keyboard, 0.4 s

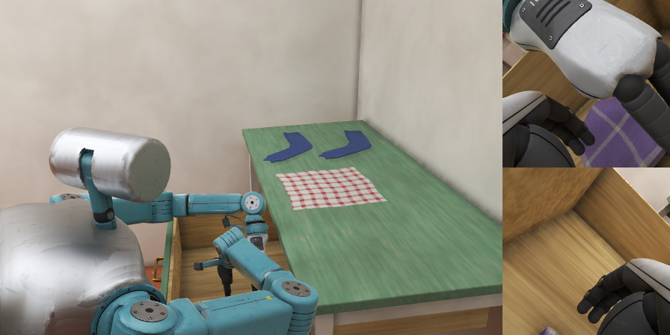R -102 773 1046, 0 100 0, -12 0 99, 46, tips 15 16 125, 21 77 126, 4 77 125. L -20 773 1054, 0 100 1, -11 0 99, 47, tips 15 -16 124, 21 -78 125, 4 -77 126. Base. Camera 1451, -2 37 93, 100 4 0

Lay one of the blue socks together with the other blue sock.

R> a1 r56 w8 x1 L> a1 r57 w9 x1
